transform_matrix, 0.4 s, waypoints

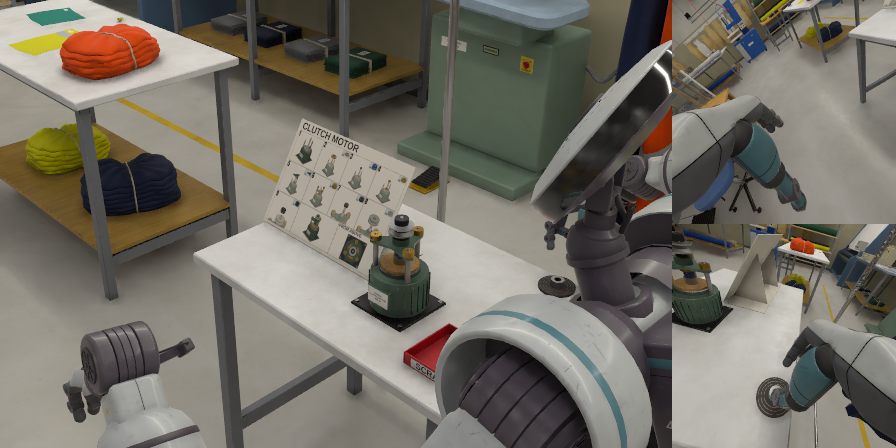R 574 -722 870, 2 32 -95, 99 -11 -1, 28, tips 22 24 154, 22 91 154, 8 54 93. L 634 436 1001, 0 0 -100, -100 0 0, 119, tips 21 14 152, 30 -130 154, 6 -130 154. Base. Camera -319 856 1924, 63 -60 -49, -69 -73 0
right matrix: 0.107 0.994 0.022 0.574 0.942 -0.109 0.317 -0.722 0.318 -0.013 -0.948 0.870; gripper: 0.028; thumb: 0.022 0.024 0.154; index: 0.022 0.091 0.154; middle: 0.008 0.054 0.093
left matrix: 0.000 -1.000 0.000 0.634 -1.000 0.000 -0.001 0.436 0.001 0.000 -1.000 1.001; gripper: 0.119; thumb: 0.021 0.014 0.152; index: 0.030 -0.130 0.154; middle: 0.006 -0.130 0.154
base: 0.000 0.000 0.000

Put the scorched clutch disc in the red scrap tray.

right matrix: 0.010 1.000 -0.010 0.573 0.937 -0.006 0.349 -0.723 0.349 -0.013 -0.937 0.821; middle: 0.009 0.054 0.093
left matrix: 0.000 -1.000 -0.001 0.635 -1.000 0.000 -0.001 0.436 0.001 0.001 -1.000 1.001
